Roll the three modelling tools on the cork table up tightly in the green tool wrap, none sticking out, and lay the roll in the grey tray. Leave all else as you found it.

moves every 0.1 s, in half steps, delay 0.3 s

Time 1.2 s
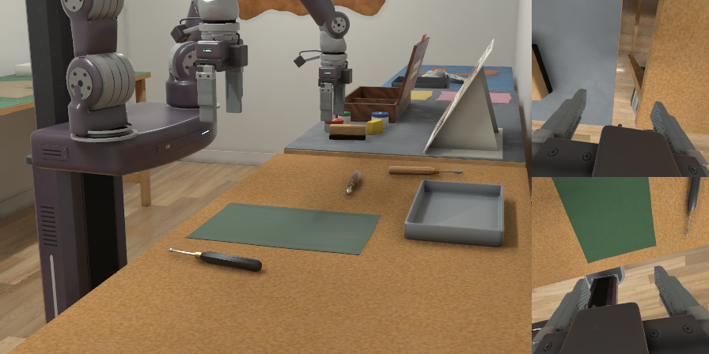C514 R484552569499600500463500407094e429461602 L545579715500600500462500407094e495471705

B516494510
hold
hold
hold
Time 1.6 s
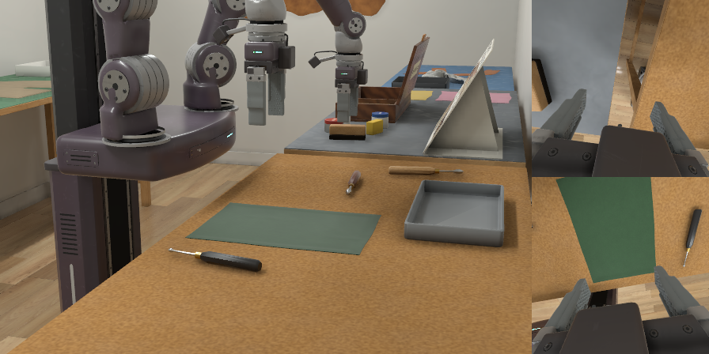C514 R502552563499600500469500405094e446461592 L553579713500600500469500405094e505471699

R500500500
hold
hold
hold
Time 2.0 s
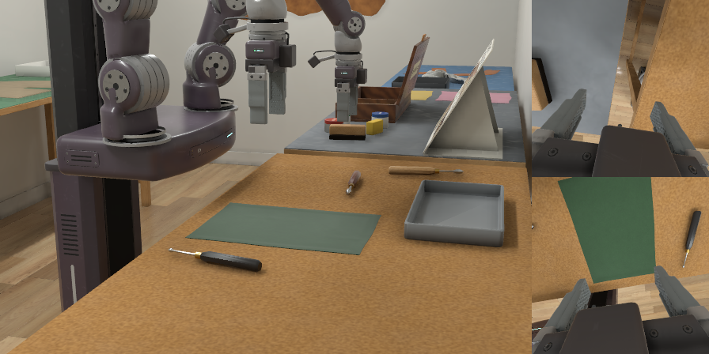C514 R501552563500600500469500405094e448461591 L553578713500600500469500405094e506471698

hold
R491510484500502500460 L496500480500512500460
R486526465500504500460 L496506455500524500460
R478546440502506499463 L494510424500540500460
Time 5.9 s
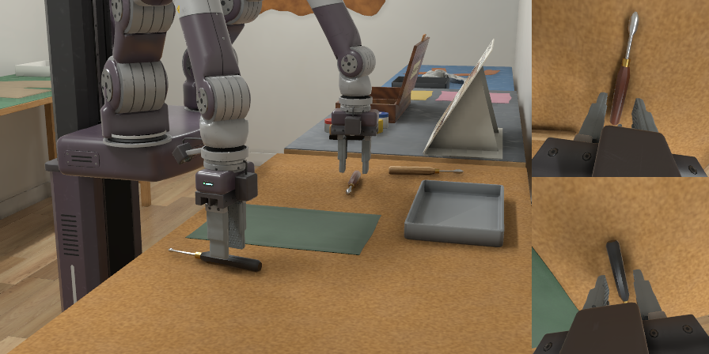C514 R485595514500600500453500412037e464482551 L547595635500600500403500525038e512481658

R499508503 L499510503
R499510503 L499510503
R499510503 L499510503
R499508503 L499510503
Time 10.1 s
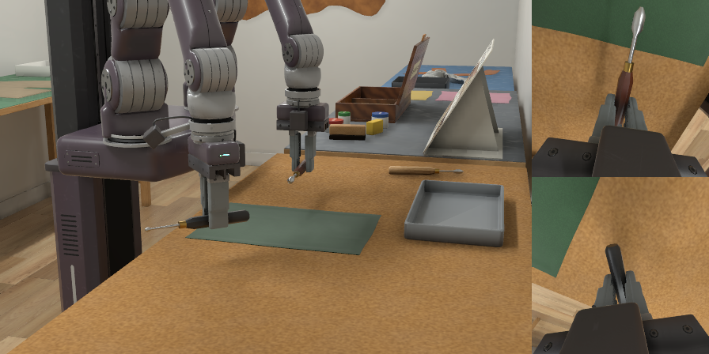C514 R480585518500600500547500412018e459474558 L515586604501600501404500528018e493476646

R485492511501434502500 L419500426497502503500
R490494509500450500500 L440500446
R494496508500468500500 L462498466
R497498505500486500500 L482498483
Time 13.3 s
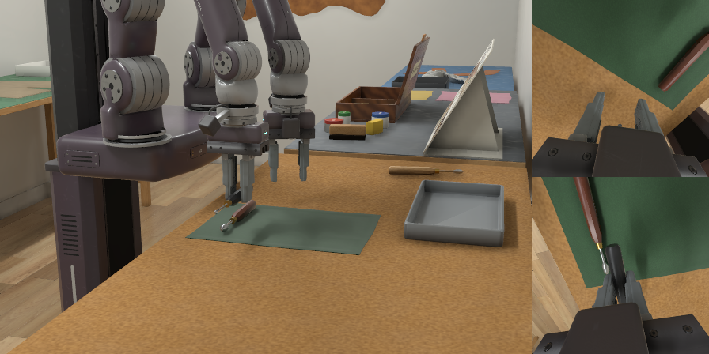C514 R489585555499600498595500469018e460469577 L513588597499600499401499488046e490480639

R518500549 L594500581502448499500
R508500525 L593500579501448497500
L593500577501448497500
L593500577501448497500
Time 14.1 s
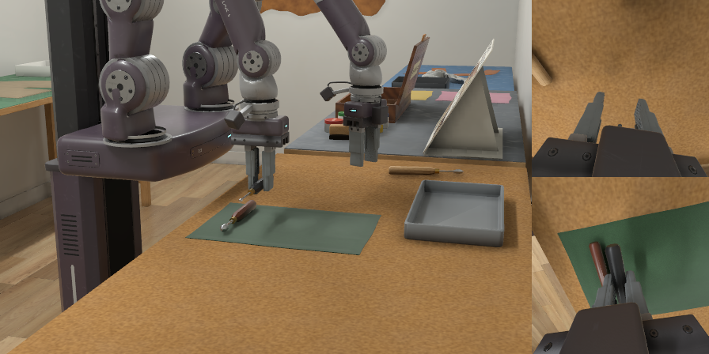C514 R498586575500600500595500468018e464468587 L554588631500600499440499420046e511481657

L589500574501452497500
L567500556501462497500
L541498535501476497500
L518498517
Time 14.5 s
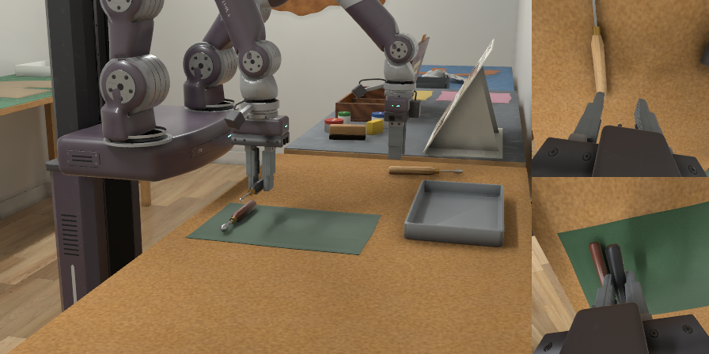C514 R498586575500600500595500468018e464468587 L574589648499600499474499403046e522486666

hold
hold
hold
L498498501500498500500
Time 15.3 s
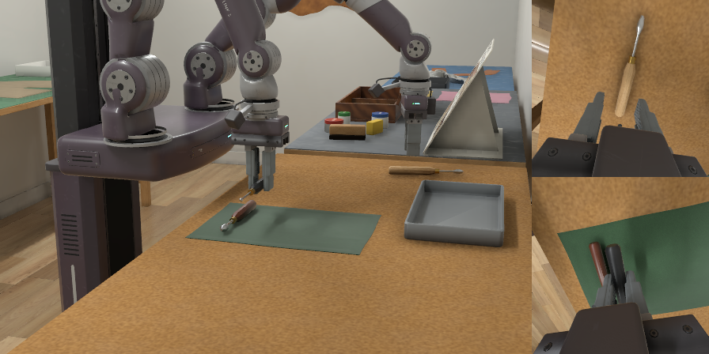C514 R498586575500600500595500468018e464468587 L582589655500600500489500401046e528490670

R498498501
hold
R498500501 L499500498500502500494
R499510503 L500510494
R501522502 L499522490500502500500
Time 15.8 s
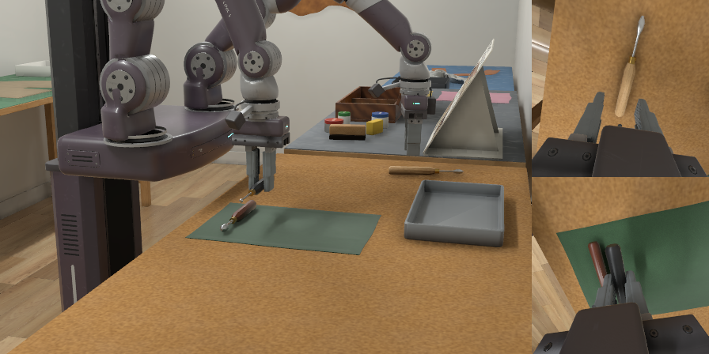C514 R498586575500600500595500468018e465469586 L582589655500600500490500401046e528490670

R501536504499498498500 L499536492500502500500
R499544504 L500542494499502498500
R501540504 L499536496499502498500
R501530502 L497522499500502500470
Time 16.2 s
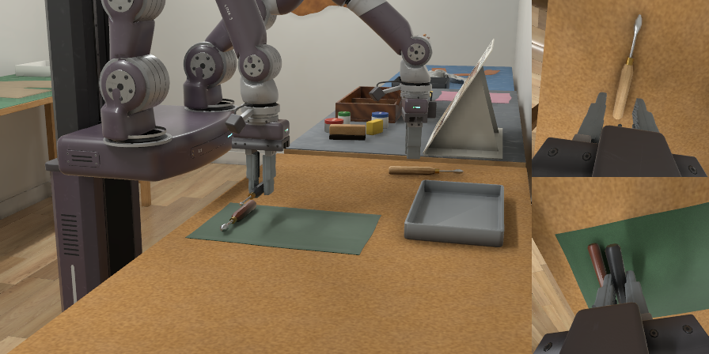C514 R498589575500600500595500468018e467470586 L582591654500600500488500401040e529492669

R498520501 L498510501500500500500
R496512501500500500510 L498500501
R498506501500500500507 L498488501
R498498501 L498474501
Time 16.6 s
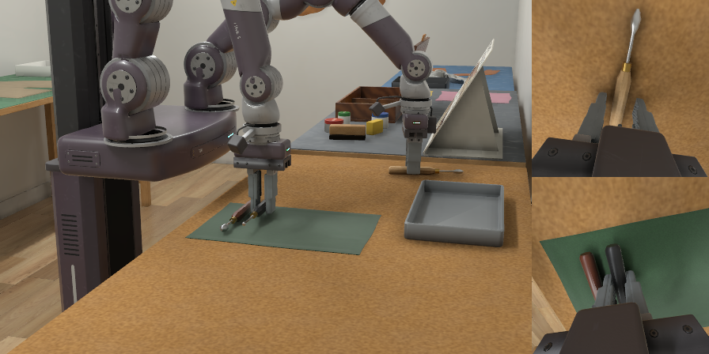C514 R499598575500600500595500469018e474475584 L583599653500600500487500401028e531496668

R498486501 L495454497500502500500
R497474499 L488442489500508500500
R494458494 L469448470500520500500
R490446482 L448466450500532500500
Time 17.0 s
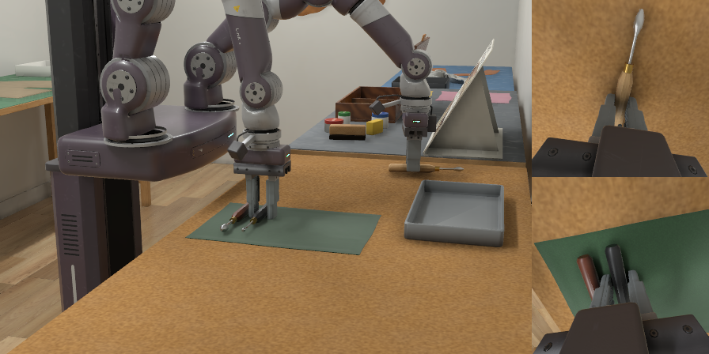C514 R498600575500600500595500469025e476476583 L583597653500600500487500401017e531495668

R478454452 L433482429500544500500
R464468421 L422492416501552502500
R457480400 L413498408501558502500
R454486391 L408500404498560501500
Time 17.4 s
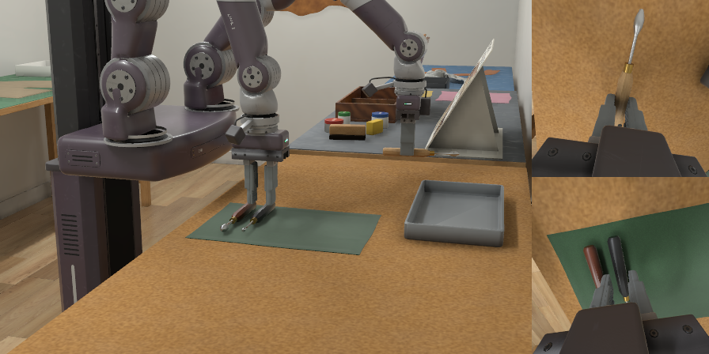C514 R498591574501600500595499469025e468471585 L577587646501600500473500404017e524487666

R448488386 L411498407498560501500
R447488383 L414498410499558503500
R447488383 L411498409499558503500
R449488388 L408498406499560503500
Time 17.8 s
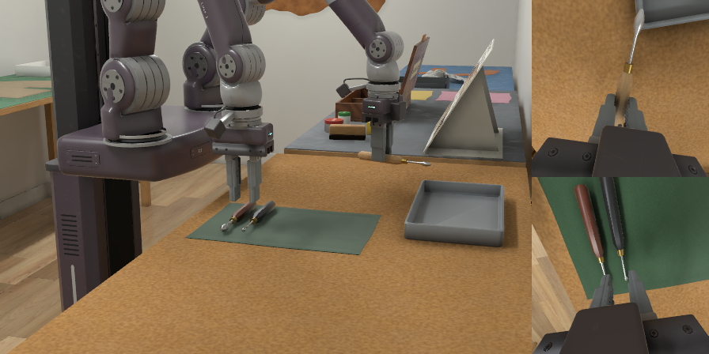C514 R489586554501600501595499469025e461469577 L559586627501600500436501423017e514483656

R459490414 L411498407498560501500
R474494445 L414498412498558501500
R487496475 L416498416499556503500
L417498414499556503500
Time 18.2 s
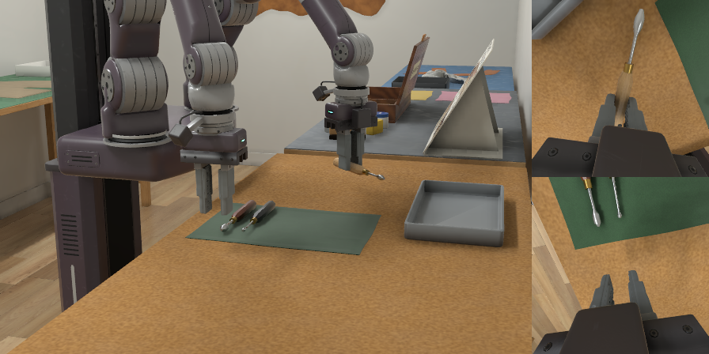C514 R479584529501600501595499469025e456471565 L539586606500600500409501458017e504482646

R498498501 L417500414498556501500
R498498501498500501500 L420498417498552501500
L440498438498540501500
L462498462498526501500
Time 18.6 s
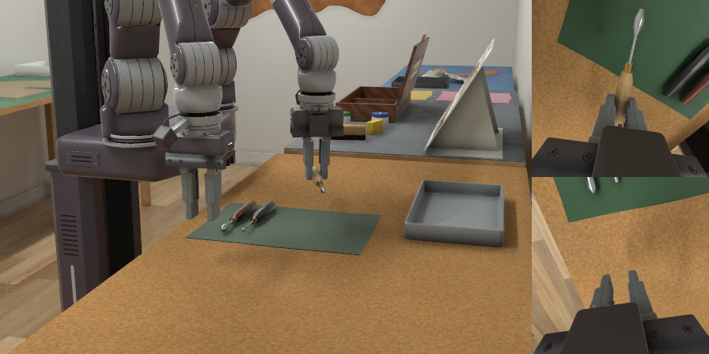C514 R475583521501600500595500469025e455472562 L521586587500600501400500500017e495485636

L482498485
hold
L499500503500500500500
hold
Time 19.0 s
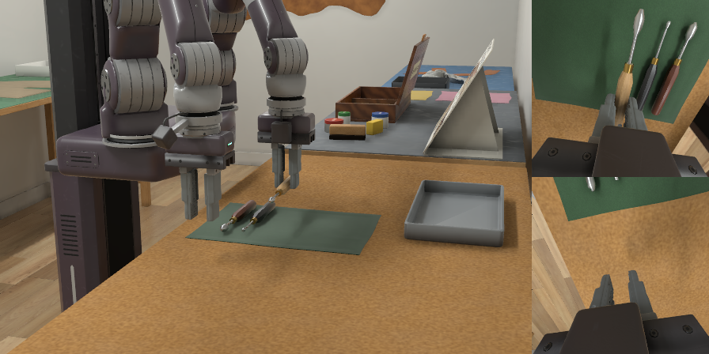C514 R475583521500600500595500469025e455472562 L508586573500600500405500530017e489489628

L498500501
L498508501
L496520501500502500500
L494534500
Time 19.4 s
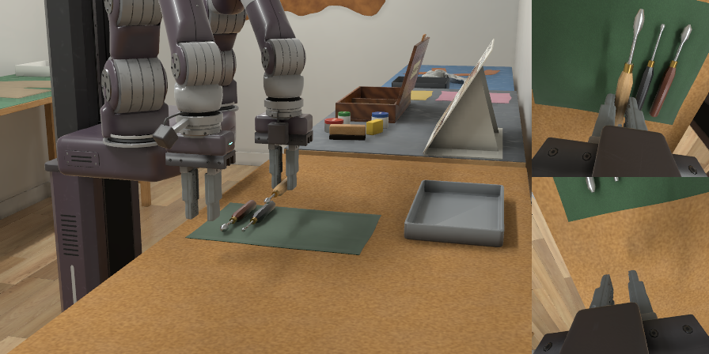C514 R475583521500600500595500469025e455472562 L507586573500600500405500531017e489490628

L491542499
L494542500
L496536501
L498524501
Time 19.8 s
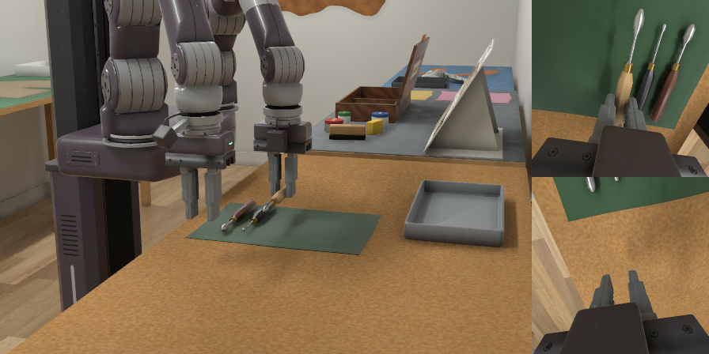C514 R475583521500600500595500469025e455472562 L507591572500600500405500532017e489492626

L498512501500502500510
L499504503500502500507
hold
hold
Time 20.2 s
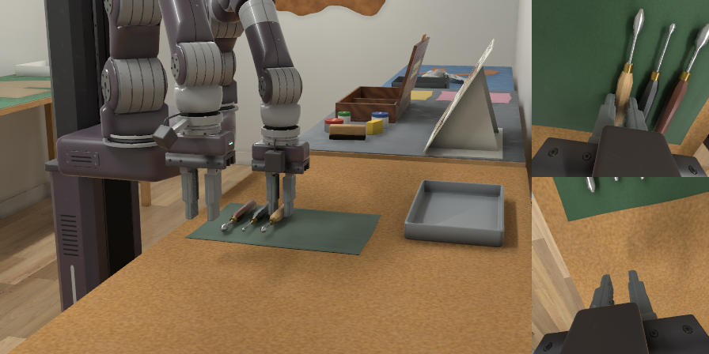C514 R475583521500600500595500469025e455472562 L506599572500600500405500532017e489497623

hold
L499492503
L499482503
L499470503
L499462503
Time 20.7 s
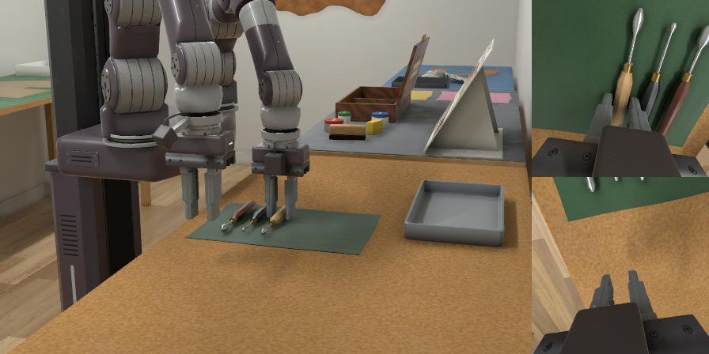C514 R475583521500600500595500469025e455472562 L506600572500600500406500533024e489497623

L499460503
R497500505500500500529 L496464506500500500507
R495504518 L482476516
R491508537 L468490531500500500522
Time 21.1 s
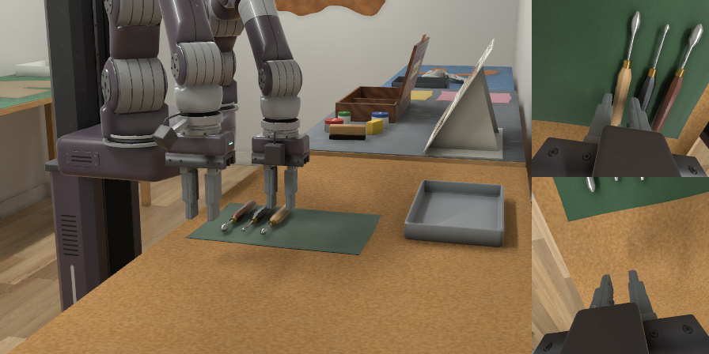C514 R475583521500600500595500469025e455472562 L506594572500600500406500533024e489494625

R484516566 L447502551
R477524590 L428508568
R471530604 L419512575
R472530606500502500500 L424514569
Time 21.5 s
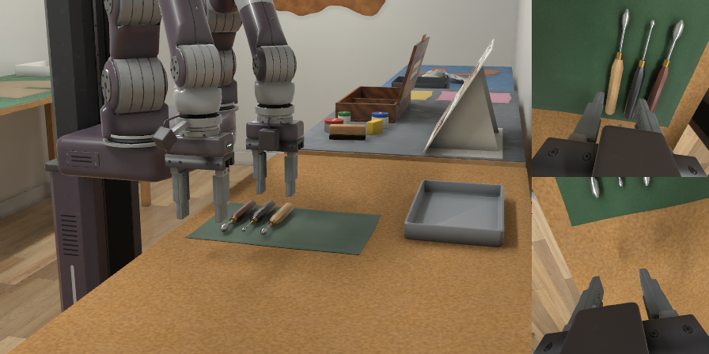C514 R474584525500600500595500469054e455472564 L502589575500600500406500533053e486489628

R480522580 L442510553
R489512550 L463506535
R495506525e497500505 L483504518e493490498
Re504498494 Le501494496
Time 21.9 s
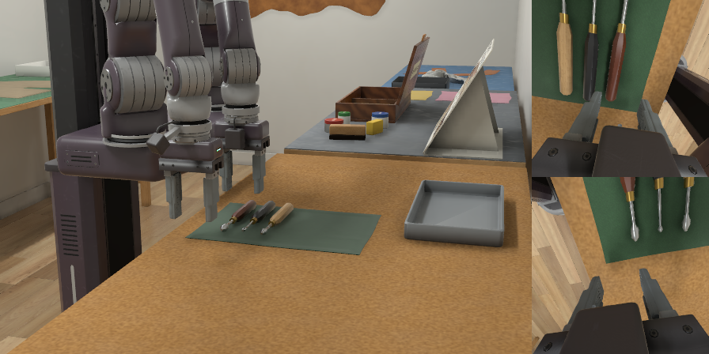C514 R469591546500600499595500468054e454470572 L486592589501600500406501533053e478481635

hold
hold
R501498502500500500478 L501498502500500500479
R503506503 L500506500
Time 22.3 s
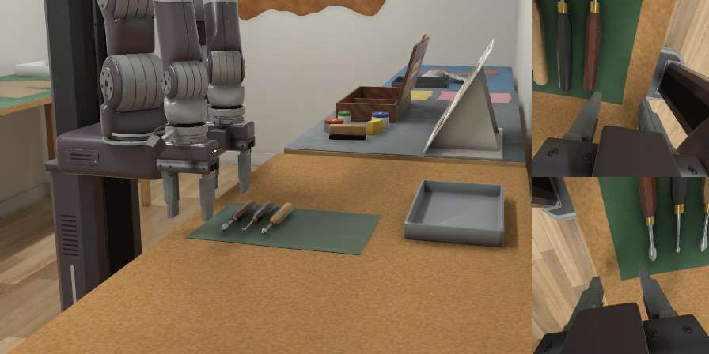C514 R467592552500600499595500468054e454470573 L481592594500600500406500533053e475479636

R508514504 L502514499500498500500
R510520505 L504520499
R509522503 L504522499
R506518504 L502520499
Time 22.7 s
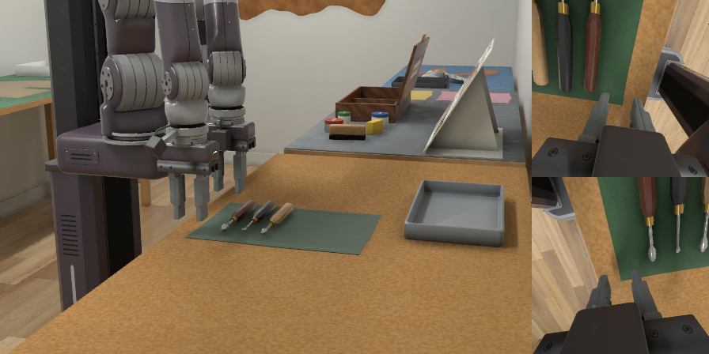C514 R468593552500600500595500468032e455470572 L481593594500600500406500533032e476480636

R503512503 L501514502
R499508503 L499510503
R499506503 L499508503
R501504502 L499506503
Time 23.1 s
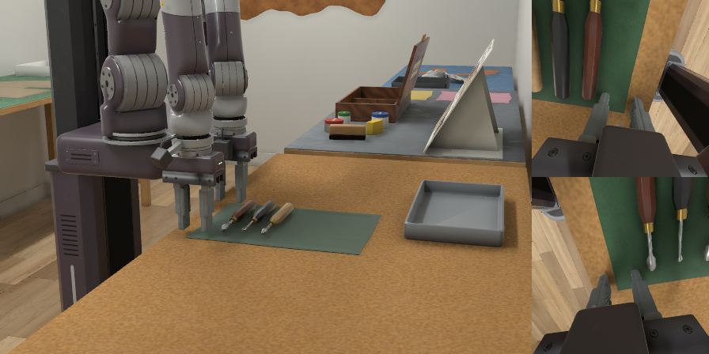C514 R469598553500600500595500468032e459473568 L482598593500600500405500532032e476483633

R501504502 L501506502
R499504503 L501506502
R499506503 L501506502
hold
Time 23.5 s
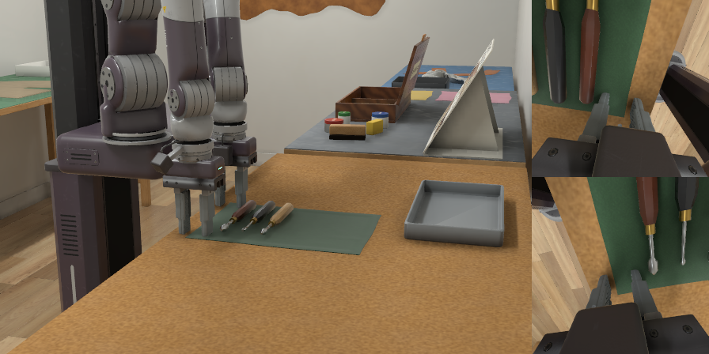C514 R469600553500600500595500468032e460475567 L482600593500600500405500532032e477484632

hold
R506506500 L506506500
R519504494 L520504496
R525504492501498502469 L523504494501500502468
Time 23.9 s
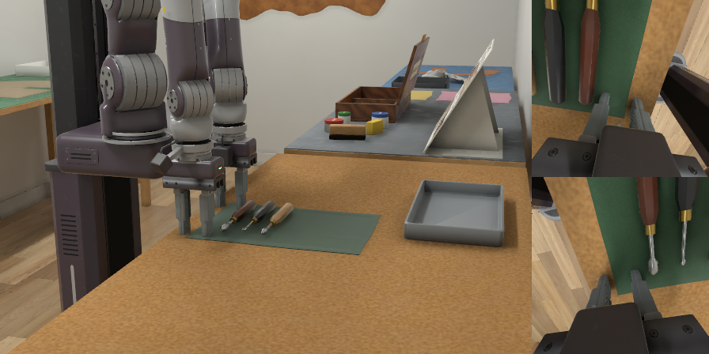C514 R469600553501600499595499468032e460475567 L482600593501600500405501532032e477485631

L516504497
R504502501
hold
hold
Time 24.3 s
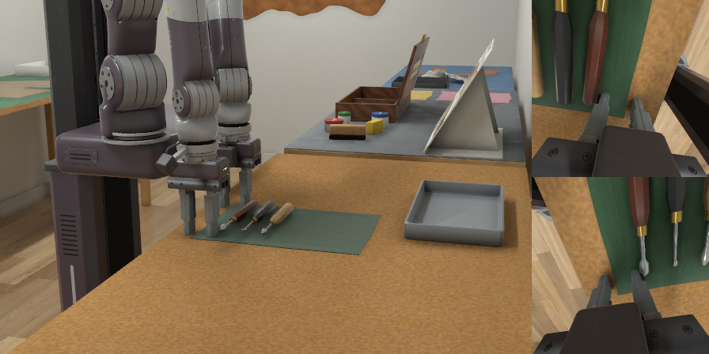C514 R472600552500600499595499468023e461475567 L485600592500600500405500532027e478485631

hold
R503492501e492498513 L503492501
R509478501502500499500e486490521 L509480501
R518464498e489482525 L516466499
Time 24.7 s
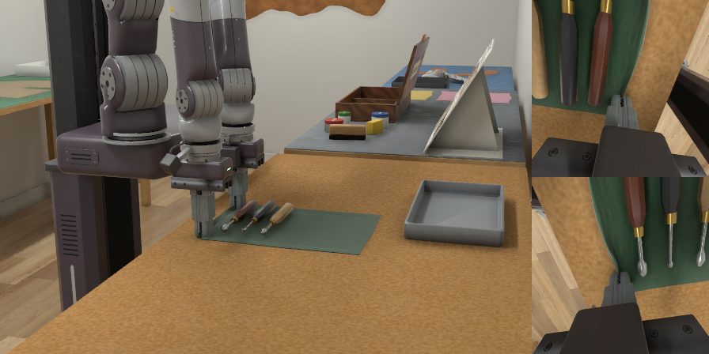C514 R473600551500600499595500468002e462475567 L486600592500600500405500532002e479485631

R527458493501502502500 L523458494
R537464490 L535462491
R542472488 L546468487
R548484484 L552482485
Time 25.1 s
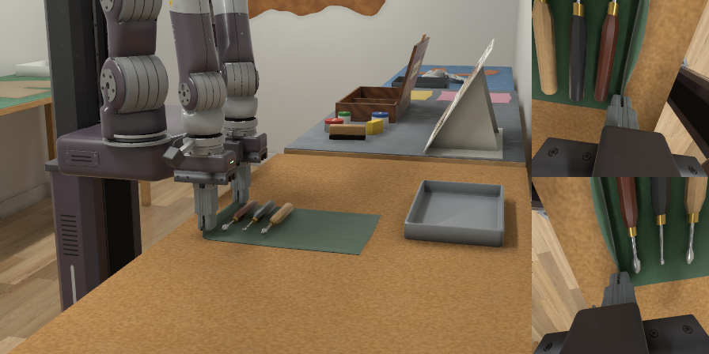C514 R475596551500600500595500468002e459473571 L488596592500600500405500532002e479483633

R551494483 L552494485
R555502482 L549502484
R556506484 L551506483
R554508484 L552508485
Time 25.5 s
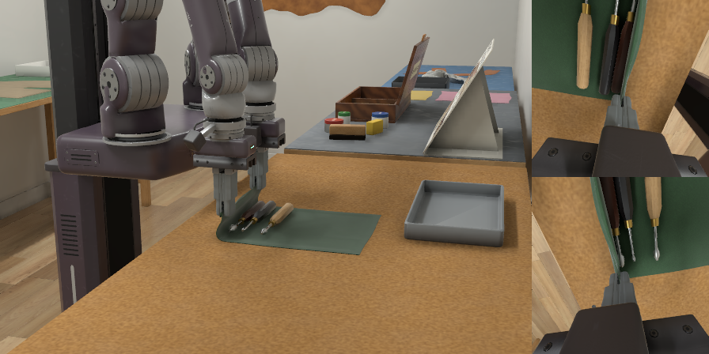C514 R484590548499600500595501468002e461471573 L497590589500600500405500532002e484482635

R553506483 L552508485
R549506484 L550506486
R548506484 L550506486
R546510487499500498500 L548510486
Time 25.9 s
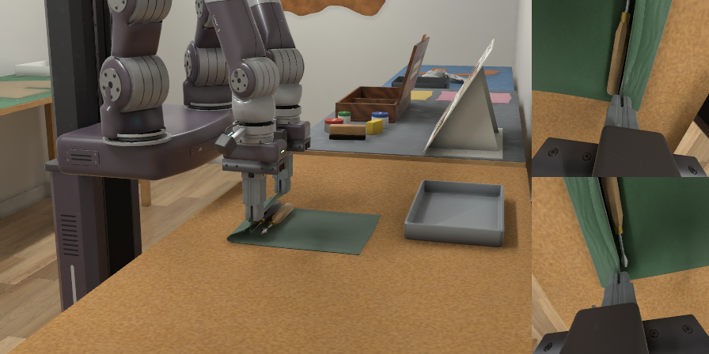C514 R496591544499600500595501468002e469475569 L509591585500600500405499532002e490486632

R542516488 L546516485
R532522489 L534522489
R521522493 L521524493
R508518499 L510520499
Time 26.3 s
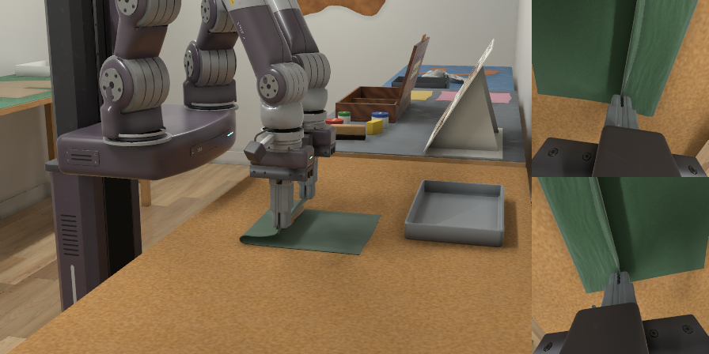C514 R507593540499600500595501468002e476479566 L520593581500600501405499532002e496492629

R503512501499500498513 L503512501500500500513
R503504501 L503504501
R504498501 L506498500
R504496501
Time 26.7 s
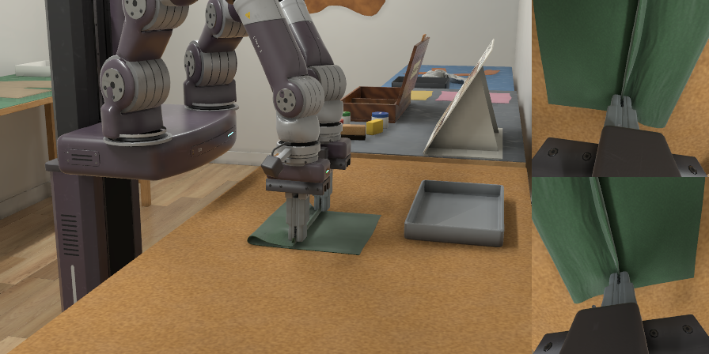C514 R513598538499600500595501468002e480484564 L525599579500600500405500532002e500497627

hold
R499488503 L499488503
R499478503 L499476503
R500464506 L499462509
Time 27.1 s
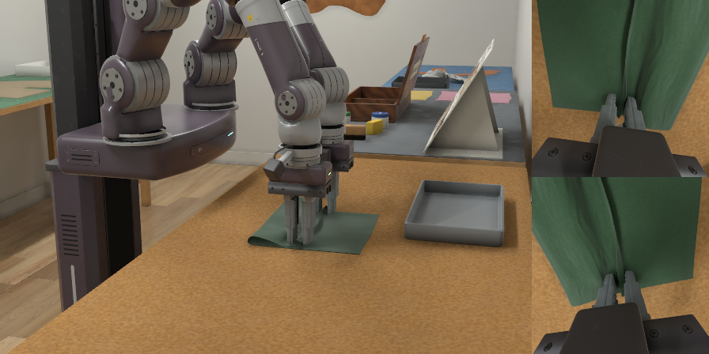C514 R514599538500600500595500468015e481485563 L527599578500600501405499532015e501498626

R498458513 L498454520
R492462532 L493458544
R486472553 L489466571
R480486574 L487476588
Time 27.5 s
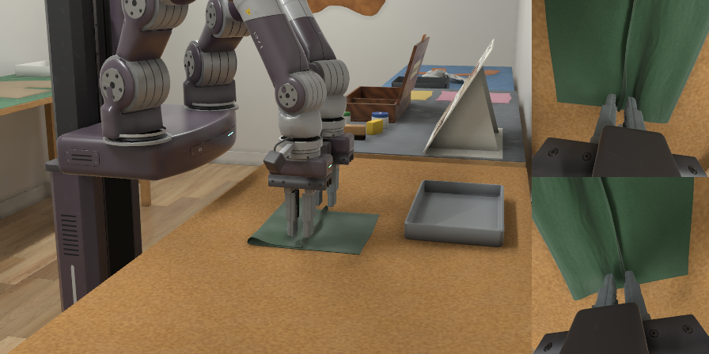C514 R514595538500600500595500468015e479482565 L527595579500600501405500532015e500495628

R477494585 L486484597500500500500
R477498590 L484486600
R477500590 L484486598
R477500583 L484488598
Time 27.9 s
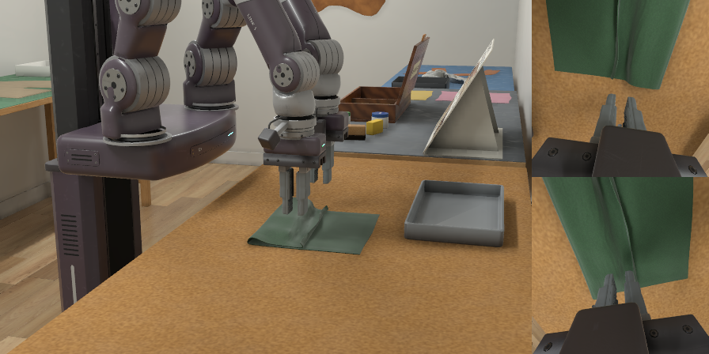C514 R511589549500600500595500468015e475476572 L525587592500600500405500532015e498484638

R479500572 L484488600
R486500553 L485486602
R489500537 L484486606
R494498521 L484488600
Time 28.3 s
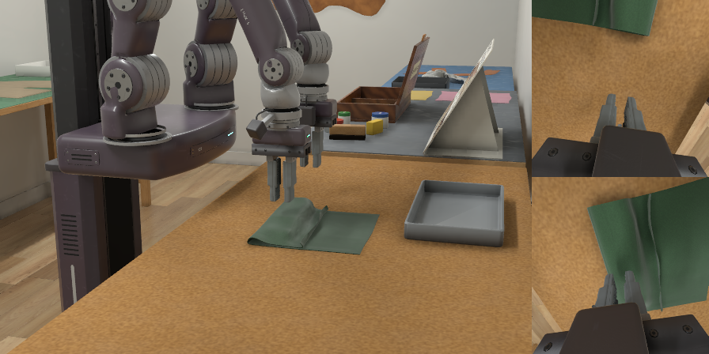C514 R506589567500600500595500468015e472473582 L522585613500600499405500532015e494475651

L484488587
L488490565
L493494542
L496498520
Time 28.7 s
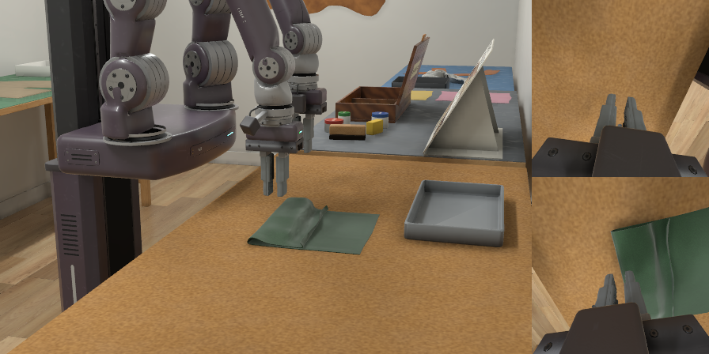C514 R504589576500600500595500468015e470472586 L519582635500600499405500532015e489468665

hold
hold
R498500501
hold
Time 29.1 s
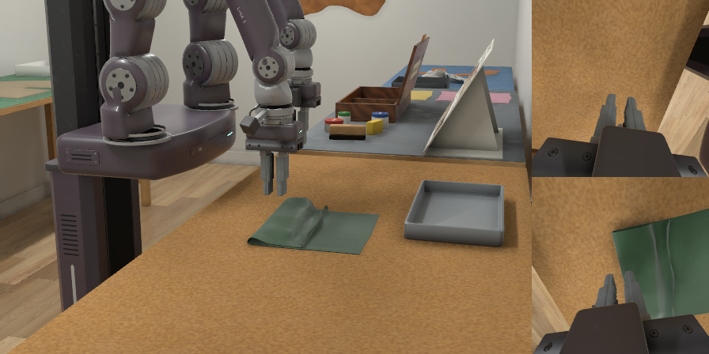C514 R504589576500600500595500468015e470472586 L517580645500600500405500532015e486466671

hold
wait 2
R498506501
R498520501500498500500
R498528501
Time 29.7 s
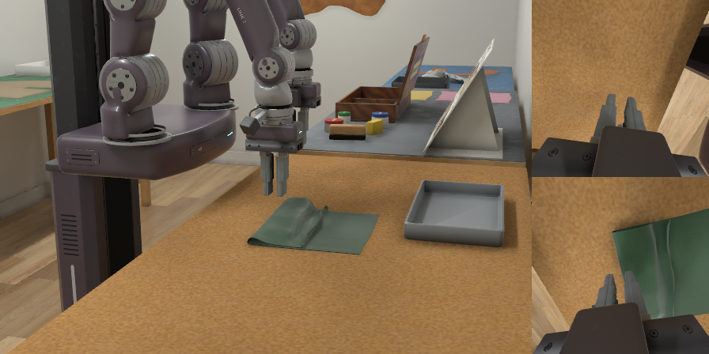C514 R504589576500600500595500468015e470472586 L517580645500600500405500532015e486466671

R498524501
R498514501
hold
R504500499
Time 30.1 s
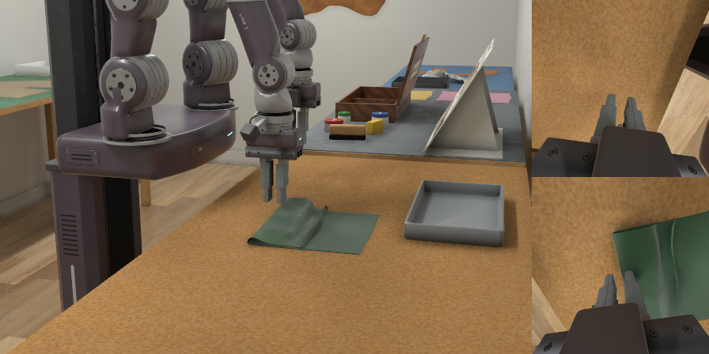C514 R504593576500600500595500469015e473474585 L517580645500600500405500532015e486466671

R515500495
R529500491
R540500487
R546500485
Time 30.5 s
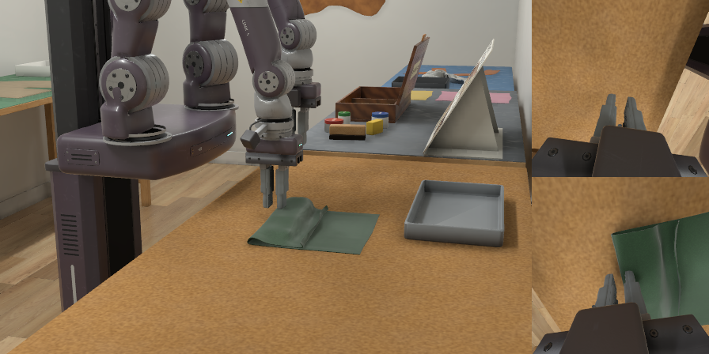C514 R504595575500600500595500469015e475475584 L517580645500600500405500532015e486466671

R546500485
R544502486
R542500486
R544500486
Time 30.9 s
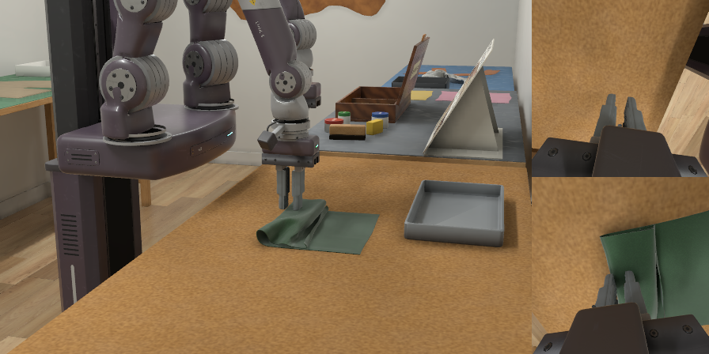C514 R512595573500600500595500469015e479477583 L517581645500600500405500532015e486466671

R544502486
R544502486
R546502485
R542496486
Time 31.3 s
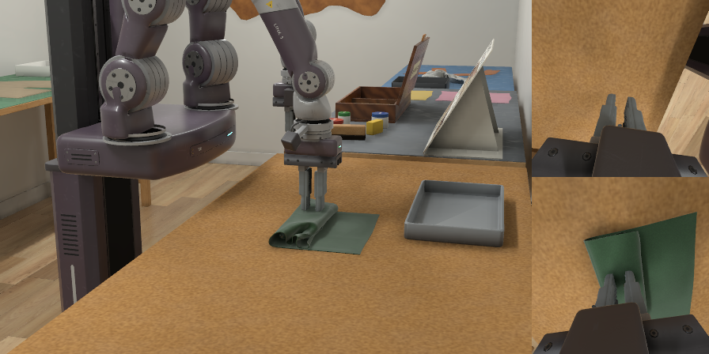C514 R522595570500600500595500469015e484480581 L517580645500600500405500532015e486466671

R534486487
R511482496 L498498501
R483480506
R454480515
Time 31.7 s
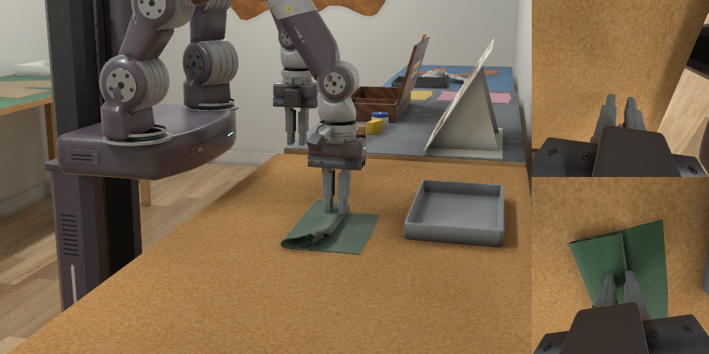C514 R532595566499600500595501469015e490484580 L517581645500600500405500532015e486466671

R432482522
R428488526
R442492521
R462496512
